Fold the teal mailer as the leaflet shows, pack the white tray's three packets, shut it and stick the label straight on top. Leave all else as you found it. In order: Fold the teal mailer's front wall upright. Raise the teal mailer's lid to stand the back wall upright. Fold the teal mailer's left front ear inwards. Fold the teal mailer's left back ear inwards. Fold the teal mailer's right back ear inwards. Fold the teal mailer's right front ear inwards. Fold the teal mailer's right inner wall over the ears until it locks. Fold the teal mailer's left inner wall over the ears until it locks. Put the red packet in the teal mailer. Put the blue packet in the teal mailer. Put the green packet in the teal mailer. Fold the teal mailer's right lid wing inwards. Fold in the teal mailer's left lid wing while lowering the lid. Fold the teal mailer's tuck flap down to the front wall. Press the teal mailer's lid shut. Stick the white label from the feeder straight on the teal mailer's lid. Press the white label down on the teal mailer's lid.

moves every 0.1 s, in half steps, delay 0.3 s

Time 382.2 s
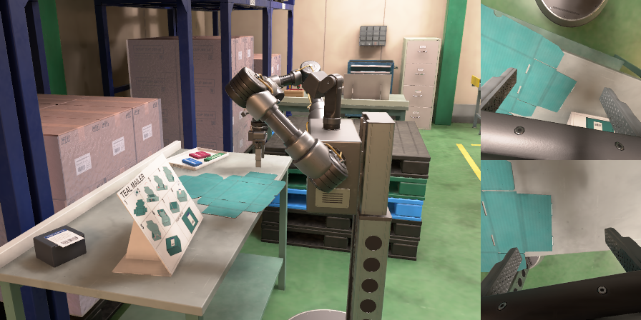C517 R522647793500600500515500599110e582562796 L516632666500600500485500401110e501550605

hold
R500496500 L500496500
R500488500e500488500 L500488500e500488500
R500476500e500476500 L500476500e500476500
R500462500e500462500 L500464500e497462501
R501452498e500454500 L501454498e500454500
R501442498e502446496 L501442498e503446497
R500438500e502444496 L501438498e506444496
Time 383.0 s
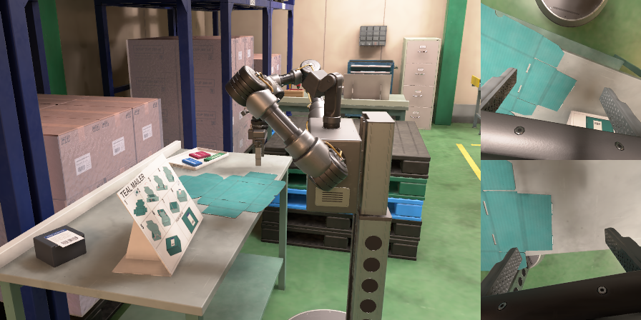C517 R522644793500600500515500599110e582558796 L516629666500600500485500401110e501547605

R500444500e501448498 L500444500e503448499
R500448500e500450500 L500450500e500450500
R500452500e500452500 L500452500e499452502
R500452500e500452500 L500452500e500452500
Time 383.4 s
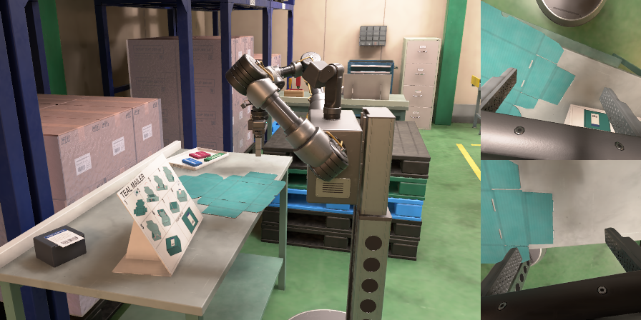C517 R522633793500600500515500599110e583548795 L516618666500600500485500401110e502537604

R501454498e500452500 L500452500e500452500
R501452498e500452500 L500452500e500452500
R501452498e500452500 L501452498e500452500
R500450500e500452500 L501452498e500452500
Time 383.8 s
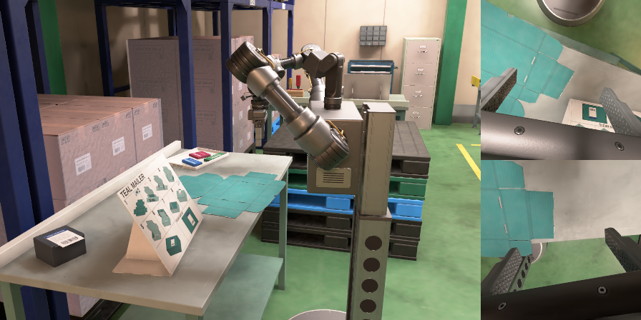C517 R522624793500600500515500599110e583539795 L516609666500600500485500401110e502527604

R500452500e500452500 L500452500e500452500
R500454500e500454500 L500454500e499454502
R500456500e499454502 L500456500e499456502
R500454500e500454500 L501454498e500454500
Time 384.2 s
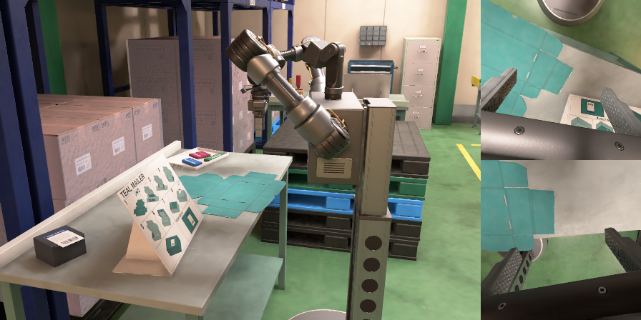C517 R522615793500600500515500599110e583530795 L516600666500600500485500401110e502518604

R500454500e499454502 L500454500e500454500
R500454500e500454500 L500454500e500452500
R501458498e499456502 L500458500e497456501
R501466498e498460506 L501466498e494460504
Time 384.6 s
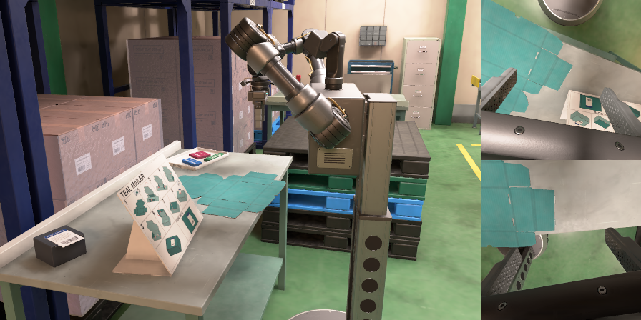C517 R522605793500600500515500599110e583521795 L516591666500600500485500401110e502510604

R500478500e498474506 L501478498e494474504
hold
hold
hold
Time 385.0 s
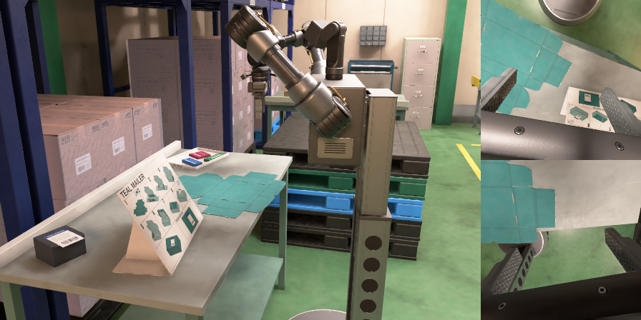C517 R522599793500600500515500599110e582514796 L516584666500600500485500401110e501502605

hold
hold
R501498498 B500500501
B500500505
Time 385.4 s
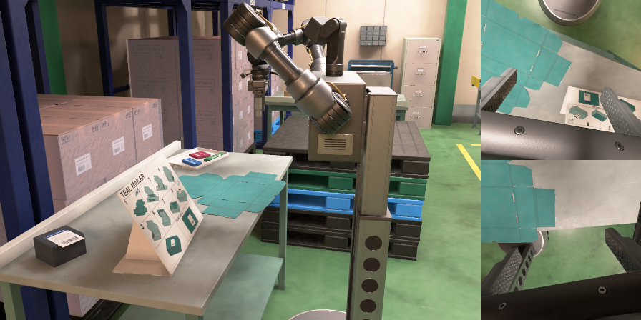C517 R522599793500600500515500599110e582514796 L516584666500600500485500401110e501502605

B501500513
B502500522
R497498497 B503500530
R495498496 B503500537
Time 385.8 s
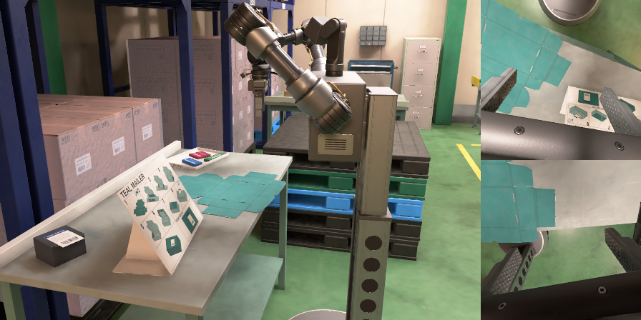C517 R521599793500600500514500599110e580514796 L516584665500600500486500401110e501502604

B504500544
B504500551
B505500557
R499500497 B505500563
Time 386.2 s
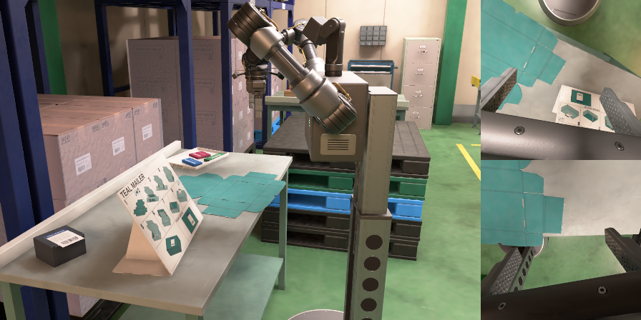C517 R507599786500600500505500600110e564514794 L513584658500600500495500400110e505502595

B506500569
B506500574
R499498497 L500500496 B506501578
B506501581
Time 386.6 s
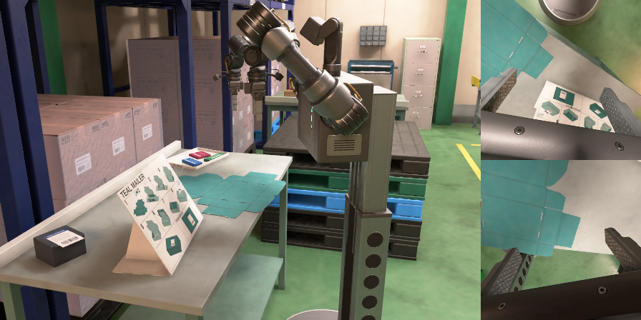C517 R484599769500600500489500599110e538514787 L512584645500600500511500401110e515502580

R501498498 B507501585
B508501587
B508501588
B507501588
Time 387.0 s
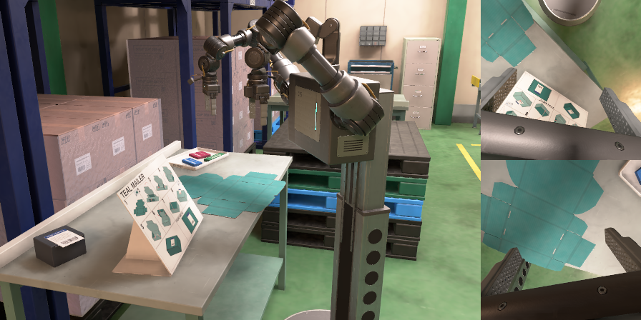C517 R458599742500600500467500594110e506514770 L513584627500600500533500406110e531502564

B507501589
B507501588
B507501587
B507501585
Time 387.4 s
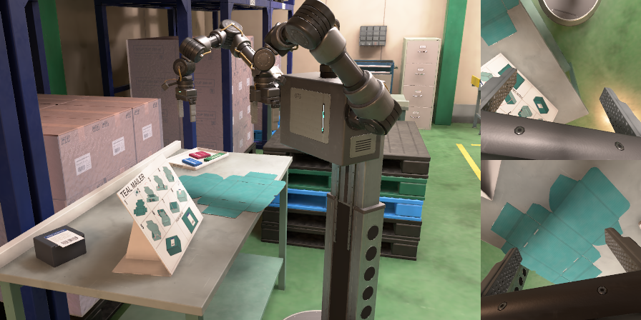C517 R436599705500600500444500583110e476513744 L518584607500600500556500417110e552502551

B507501580
B507501577
B506501573
B505501569
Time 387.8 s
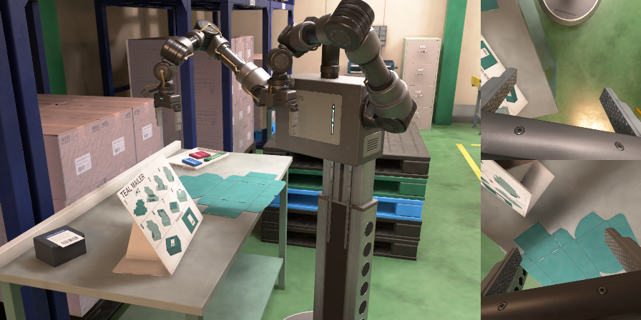C517 R426599665500600500426500567110e454513713 L529584591500600500574500433110e575502544

B505501562
B504501557
R501500503 B504501550
B503501543
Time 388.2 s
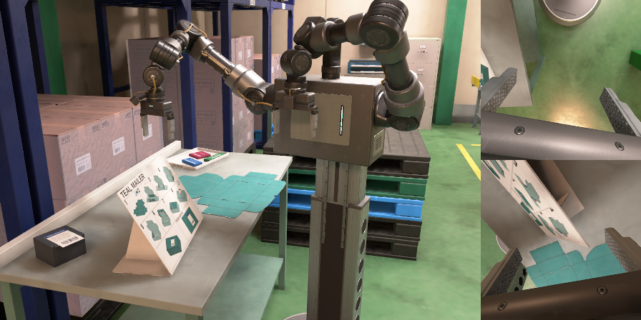C517 R424599627500600500412500548110e442513685 L542584578500600500588500452110e594502543

B503501536
R498498504 L499500502 B502501529
B502500521
B501500513
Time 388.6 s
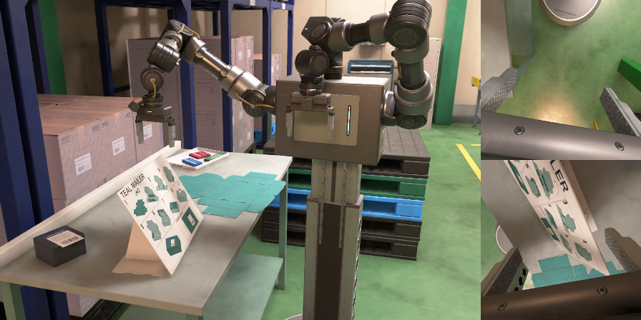C517 R427599605500600500407500537110e438514665 L550584572500600500593500463110e606502544

R499500502 L497498503
B495500501
B488500500
B479500501
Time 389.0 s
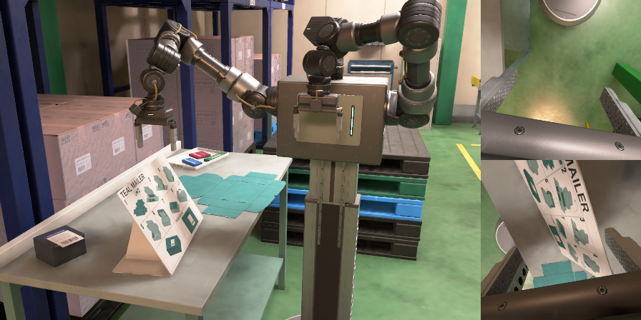C517 R429598599500600500405500533110e437514659 L553584570500600500595500467110e610502545

B471500502
R505496509 L506498507 B463500503
B456500504
B450500503
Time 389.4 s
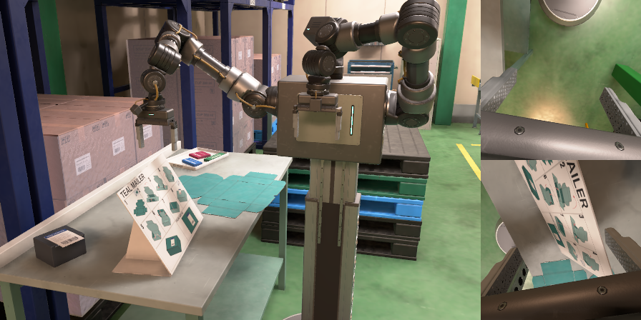C517 R430599604500600500406500533110e440514667 L554584575500600500594500467110e612502552

B444500503
B438500502
B433500502
B429500502
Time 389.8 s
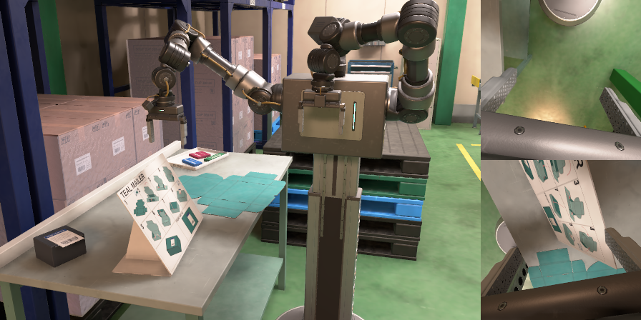C517 R438599625500600500406500533110e446514686 L562584596500600500594500467110e619502570

B426500502
B425499502
B424499502
B425499501
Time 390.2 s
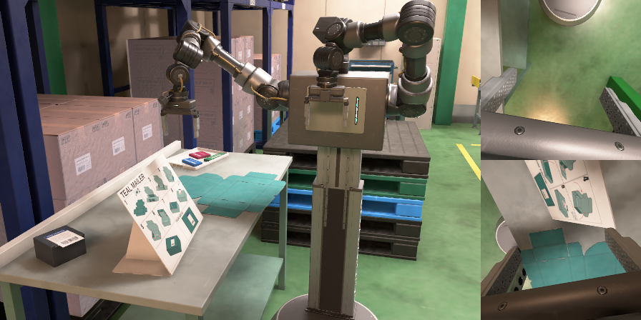C517 R447599652500600500406500533110e456514712 L571584623500600500594500467110e628502597

B425500499
B428500499
B429500500
B433500501
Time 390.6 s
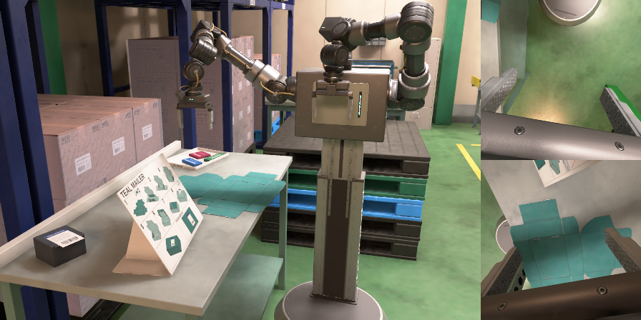C517 R456599677500600500405500532110e465514741 L580584648500600500595500468110e639502627

B438500500
B443500500
B449500500
B457500500
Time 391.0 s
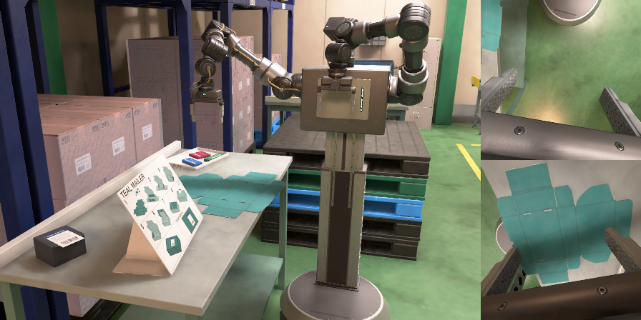C517 R466598704500600500405500532110e474514767 L590584676500600500595500468110e648502653

B465500500
B472500500
R499502493 B480500500
B488500500
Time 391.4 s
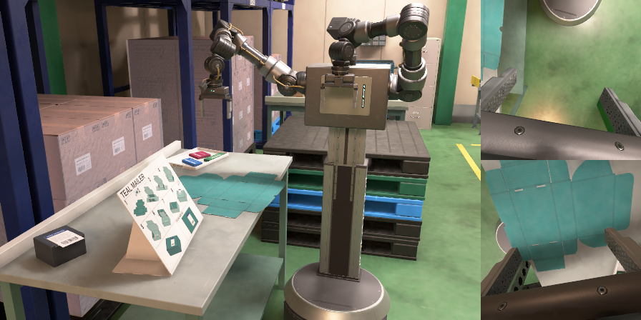C517 R473598725500600500405500532110e480514785 L597583697500600500595500468110e654502670

B496500498
B500500492
B502500482
B503500471
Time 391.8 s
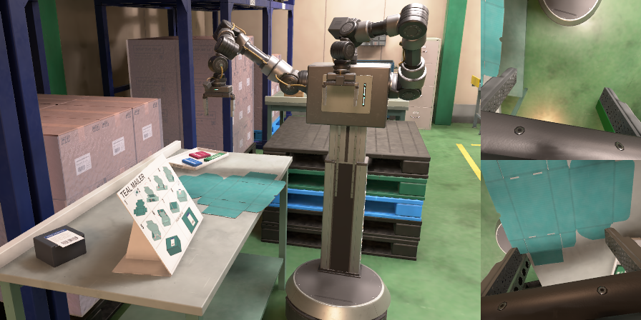C517 R475598730500600500405500532110e482514790 L599584702500600500595500468110e656502676

R498500506 B504499461
L498498506 B505499453
B505499445
B506499438
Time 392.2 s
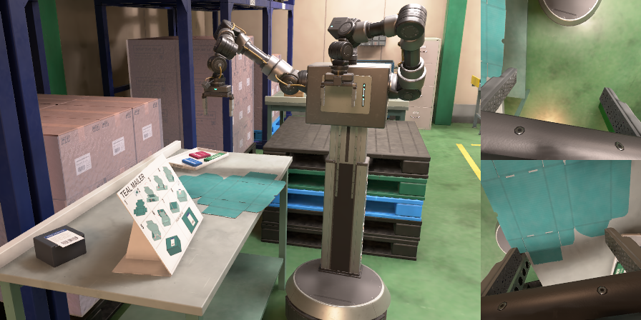C517 R472599736500600500407500537110e483514799 L594584701500600500593500463110e649502673

R502500501 B507499431
B508499426
L499500502 B508499421
B508499418
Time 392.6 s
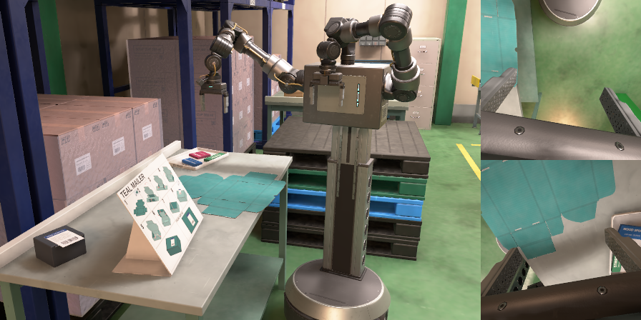C517 R467599761500600500415500552110e488514821 L582584706500600500586500448110e629502668

B508499415
R501498503 B509499415
B509499414
B509499417
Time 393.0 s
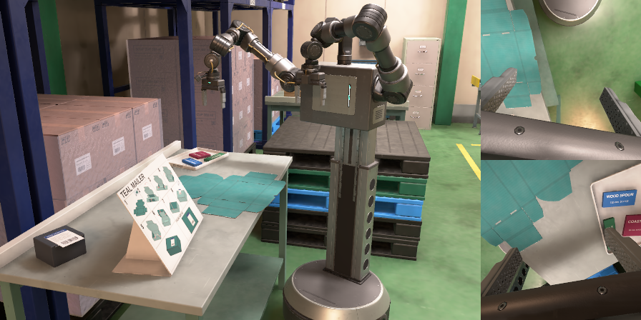C517 R466599794500600500428500570110e501514849 L565584715500600500572500430110e603502667

B508499418
B507499423
B507499426
R501500498 B507499433
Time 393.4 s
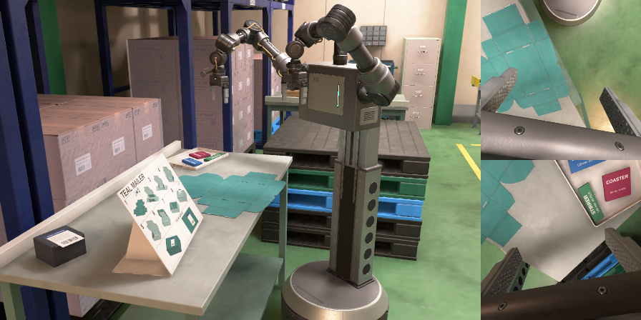C517 R475598833500600500450500586110e521514873 L550584730500600500550500414110e576502673

B506499441
B505499450
B504499458
L502500496 B503499467
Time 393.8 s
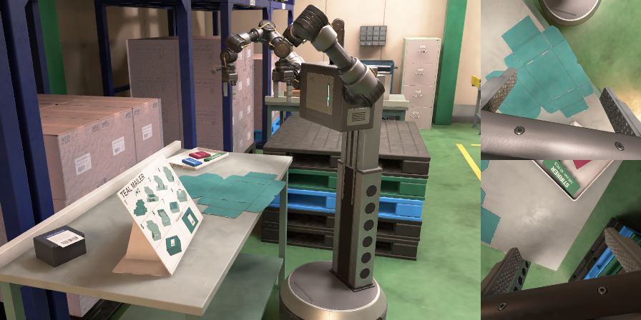C517 R487599856500600500466500594110e541514889 L542584742500600500534500406110e556502682

R501498498 B502499477
B501499486
R498498495 L502500496
hold
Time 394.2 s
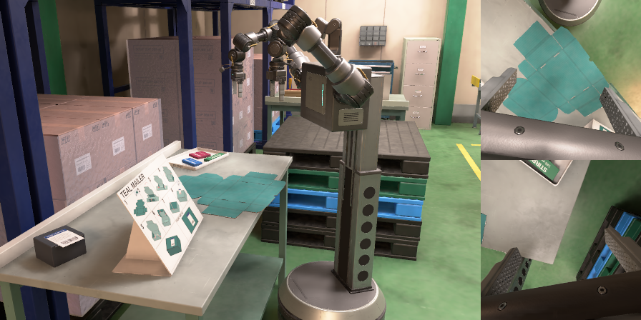C517 R496599870500600500477500597110e552514895 L538584750500600500523500403110e547502688

hold
hold
hold
hold
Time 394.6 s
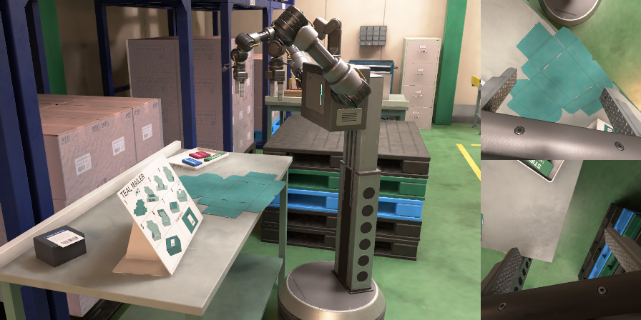C517 R497598871500600500478500598110e553514896 L538584750500600500522500402110e546502688

B500500500
R499502502
R500508506497502501500
R501516513495504502500
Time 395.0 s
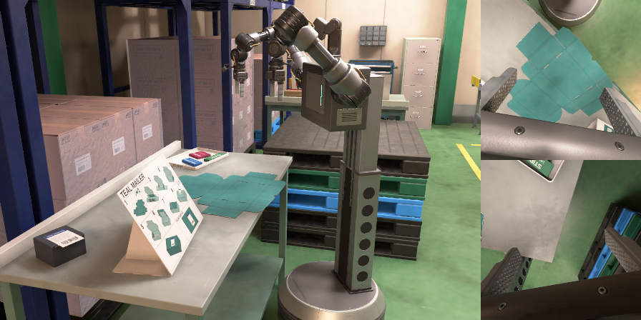C517 R497598871500600500478500598110e553514896 L538584751500600500522500402110e546502688

R501524520491506505500
R503534525491508505500
R502542527489510506500
R501554524489510506500
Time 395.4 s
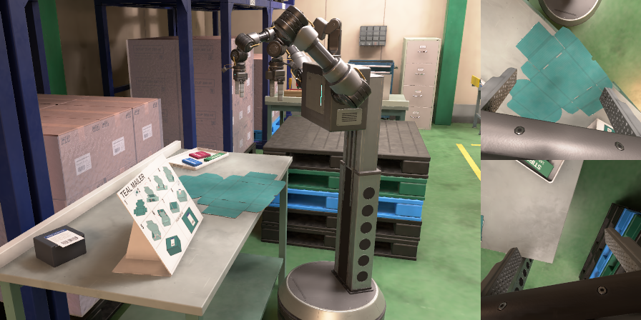C517 R497600873499600498480502598110e554517899 L538584750500600500522500402110e546502688

R500564522486510507500
R498576514484508507500
R498588506482508506500
R497598492481506505500e509618542
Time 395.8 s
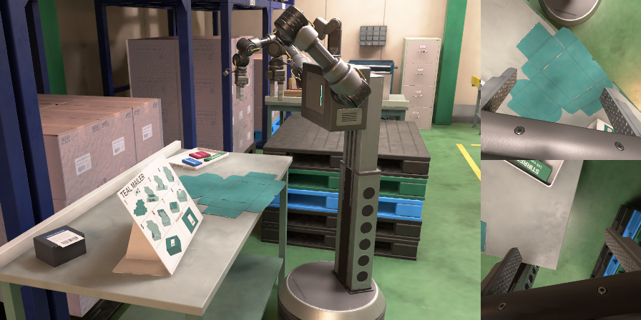C517 R497610878494599490486509599110e558529907 L538584750500600500522500402110e546502688

R492608477481504505500e502632538
R488614456481502505500e491642527
R483618435481498505500e478642512
R480618412481494505500e467646497
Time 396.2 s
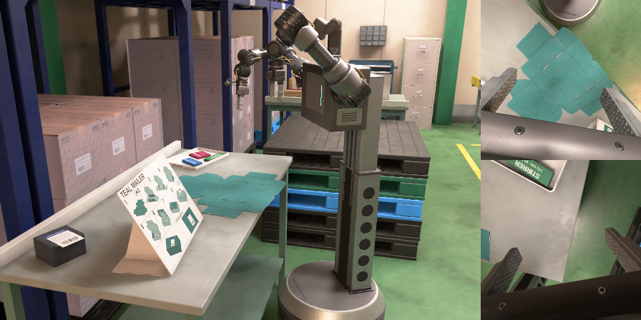C517 R497625878491597479490520597110e559550915 L538584750500600500522500402110e546502688

R475612388481488505500e452644480
R473608366483484504500e439640464
R470596345484480507500e427634446
R471582328488476508500e418620432
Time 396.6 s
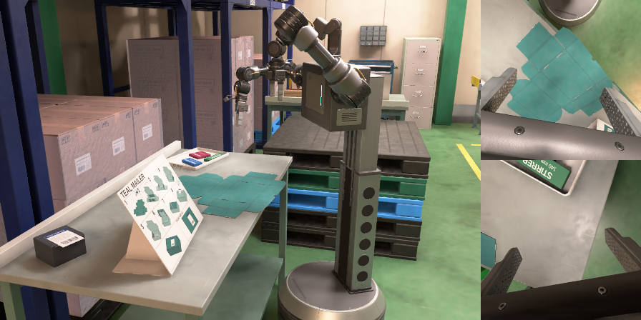C517 R493650863489593465486533593110e554577915 L538584751500600500522500402110e546502688

R474566316490472509500e411608416
R477550309493468512500e404592402
R483534305494466515500e402576391
R487520305497464518500e403558384
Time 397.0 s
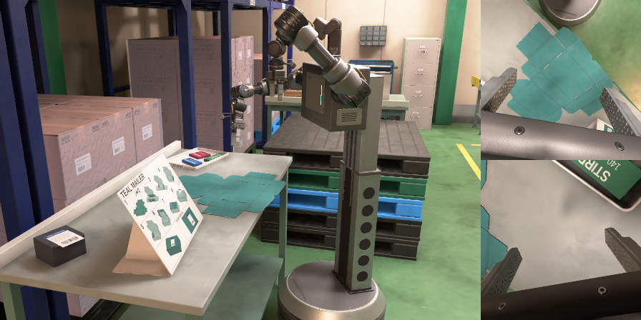C517 R488667832491589455471540587110e539600903 L538584751500600500522500402110e546502688

R494508309499462519500e403540378
R501498319502460522500e409524374
R505488329503462525500e416510373
R511480342505464526500e426498375
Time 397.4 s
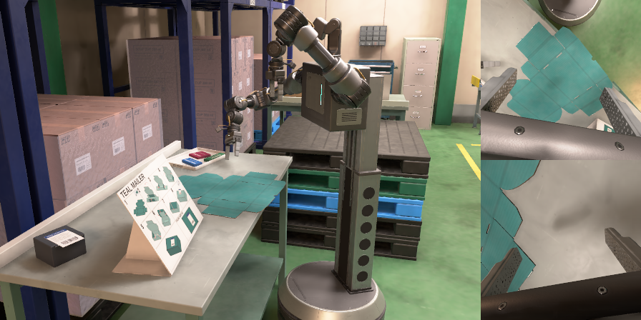C517 R485672800493587452451539578110e521612881 L538584750500600500522500402110e546502688

R513478358506466526500e434488380
R517476375506466526500e445480387
R518476388506468526500e454476397
R518476404505472524500e462472407
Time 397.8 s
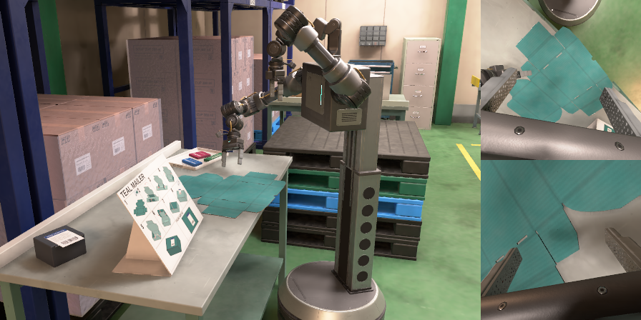C517 R487669768491587452428528563110e506613858 L538584750500600500522500402110e546502688

R516478418505476524500e469472416
R513480432504480521500e478474428
R511482446504484517500e483478441
R510486461504488512500e488482456
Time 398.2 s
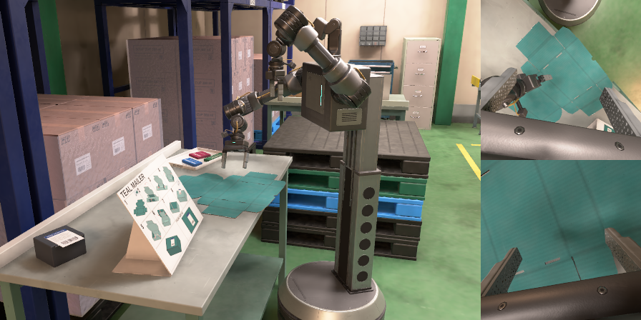C517 R490665748486587453413512548110e499608840 L538584750500600500522500402110e546502688

R508492475503492510500e493488469
R503494486
hold
hold
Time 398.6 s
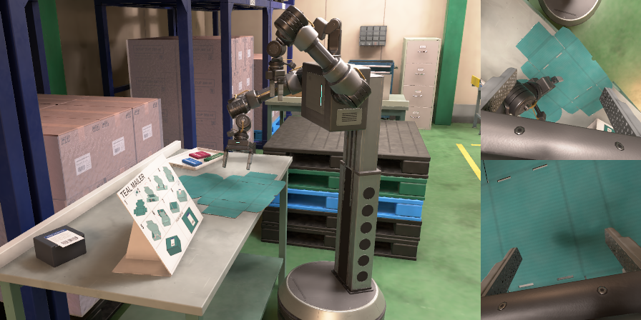C517 R492662738482587454408502540110e496604830 L538584750500600500522500402110e546502688

hold
L500500500500456500500
L500500500500412500500
L500500500500380500500e496506500
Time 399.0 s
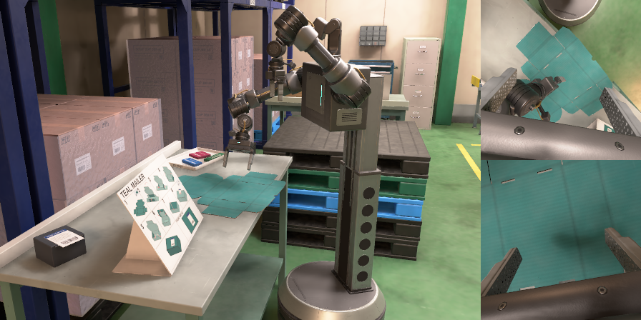C517 R492662737481586454408500539110e496604830 L538584750500600500522500402110e546502688

L500500500500376500500e508492501
L500500500500376500500
L503498499500376500500
L502500501500376500500e494506500
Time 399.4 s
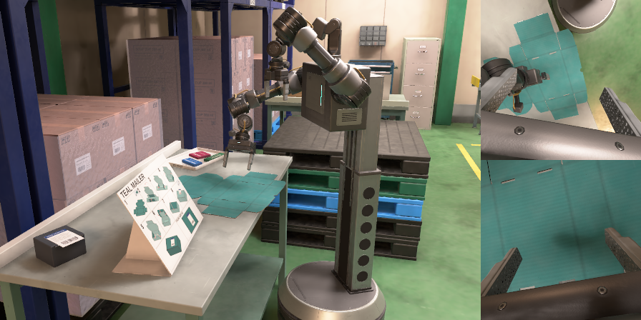C517 R492662737481587454408500539110e496604830 L537584750500600500582500443110e545503688

L500500500500376500500
L498500499500376500500e508492501
L500500500500376500500
L503500499500378500500e506494500
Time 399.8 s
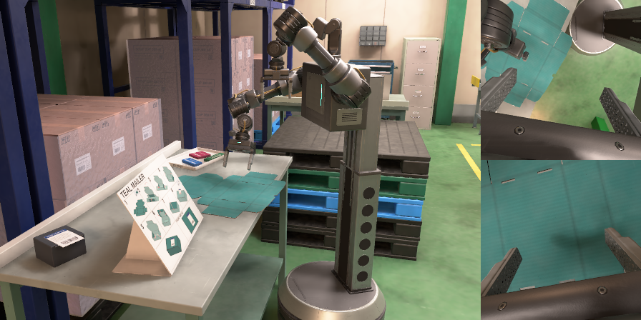C517 R492662737481587454408500539110e496604830 L538584750500600500598500519110e545503688

L502500501500378500500
L500500500500376500500
L500500500500376500500e502500501
L500500500500376500500e510490502
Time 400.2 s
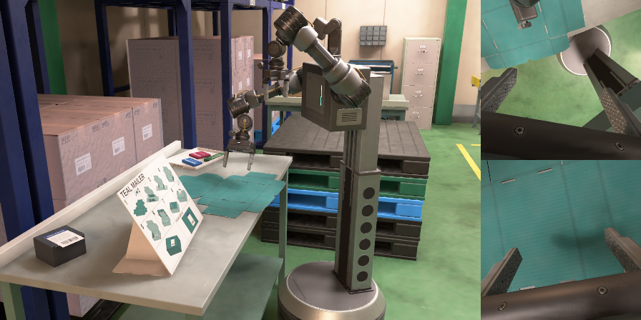C517 R492662737481586454408500539110e496604830 L538584750500600500556500583110e546503688

L499502497500382500500
L498518484501414498500
L494540467503450497500
L489566448508470497500
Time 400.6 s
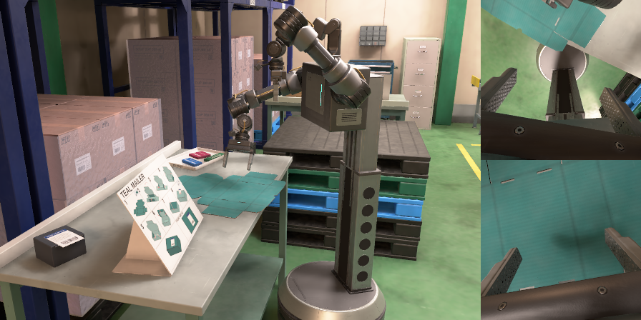C517 R492662737481586454408500539110e496604830 L538584750500600500490500599110e546502688

L483582435510474496500
L485590427511472494500e470572410
L485590427511472494500
L486588429510470496500
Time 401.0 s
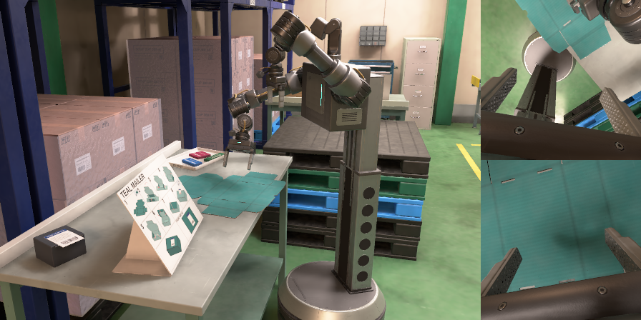C517 R492662737481586454408500539110e496604830 L536594743502600504462497593110e540511678

L486590429510470496500
L484590429510470496500
L484590429510472496500
L484590429510470496500
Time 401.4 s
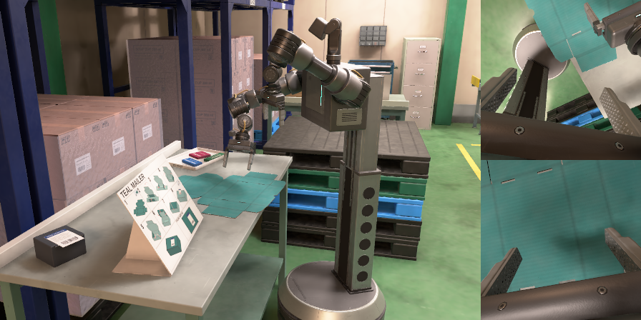C517 R492662737481586454408500539110e496604830 L533611729504599512445492583110e537526661

L484590429510470496500
L484590429510470496500
L483590430510472496500
L484590429510470496500
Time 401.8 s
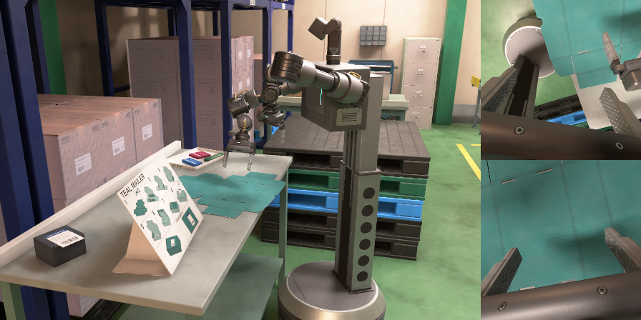C517 R492662737481587454408500539110e496604830 L530628716504598520430488571110e539544644

L482590428509470495500
L482590428510470496500
L483588430510472497500
L486574440508474497500
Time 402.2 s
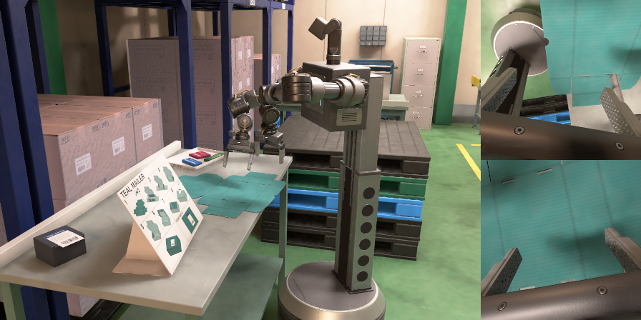C517 R492662737481587454408500539110e496604830 L527645702503596527418487555110e548560630

L488560450505480498500
L492536471503488499500
hold
hold
